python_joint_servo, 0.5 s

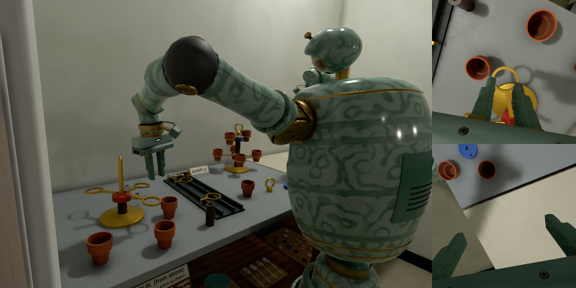R joints 132 59 -96 107 -117 131 -88, 453 -298 318, 1 0 -100, 100 0 1, 110. L joints 51 117 -52 117 136 -86 48, 310 512 175, 1 -10 -99, -33 94 -10, 24. Torso joints 254. Base. Camera -361 701 408, 85 -49 -20, -49 -87 4
right.servo_j([2.298, 1.025, -1.670, 1.869, -2.044, 2.293, -1.534])
right.gripper.move(0.110)
left.servo_j([0.893, 2.040, -0.901, 2.041, 2.371, -1.502, 0.839])
left.gripper.move(0.024)
torso.move(0.254)
base.move(0.000, 0.000, 0.000)

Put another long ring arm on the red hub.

left.servo_j([1.330, 1.688, -1.116, 2.137, 2.318, -1.767, 0.168])
